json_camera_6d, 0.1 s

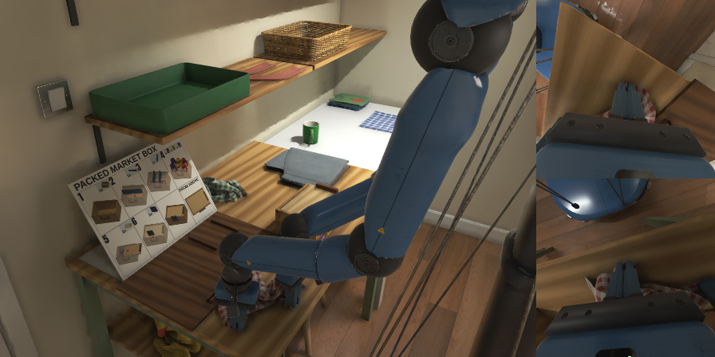R 64 313 1092, -1 87 49, -60 39 -70, 5. L -71 350 1025, -1 87 49, -97 -11 19, 4. Base. Camera 815, 0 -88 -48
{"right": {"position": [0.064, 0.313, 1.092], "rotation": [0.800, 0.295, -0.523, -0.601, 0.385, -0.701], "gripper": 0.005}, "left": {"position": [-0.071, 0.350, 1.025], "rotation": [-0.223, 0.474, -0.852, -0.975, -0.114, 0.192], "gripper": 0.004}, "base": [0.000, 0.000, 0.000]}

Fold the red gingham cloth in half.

{"right": {"position": [0.064, 0.315, 1.093], "rotation": [0.800, 0.294, -0.524, -0.600, 0.384, -0.701], "gripper": 0.000}, "left": {"position": [-0.071, 0.351, 1.025], "rotation": [-0.223, 0.474, -0.852, -0.975, -0.113, 0.193], "gripper": 0.000}, "base": [0.000, 0.000, 0.000]}
